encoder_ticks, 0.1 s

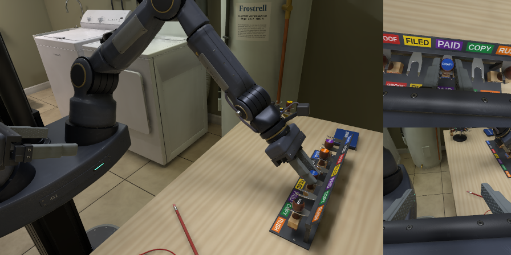R joints 11 -2 0 137 53 59 48, 294 -79 267, 12 88 -45, 99 -11 5, 110. L joints 1 51 -15 84 136 4 30, 697 275 88, 72 -2 -69, -4 -100 0, 22. Torso joints 521. Camera 745 -271 512, -50 71 -49, 83 55 -6
2169,2024,2051,3611,2656,2718,2592,110,2054,2625,1880,3009,3592,2091,2386,22,521

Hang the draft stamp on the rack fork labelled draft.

2169,2024,2051,3611,2656,2718,2592,110,2055,2621,1883,3009,3590,2088,2386,0,521
